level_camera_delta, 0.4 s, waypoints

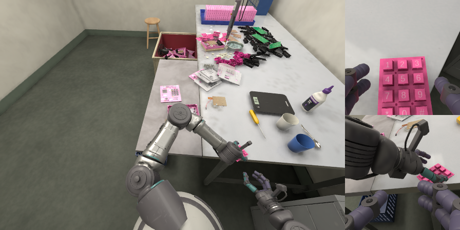R 265 484 114, -11 39 91, 98 19 4, 26, tips 0 -19 96, 8 19 96, -8 19 96. L 310 582 241, 62 71 34, 38 10 -92, 57, tips 0 34 96, 8 -34 97, -8 -33 97. Camera 611, 0 79 61, 100 0 0

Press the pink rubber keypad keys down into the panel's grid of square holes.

R500500500500500500501t500500500i500499500m500499500 L500515500500500500498t500498500i500502500m500503500
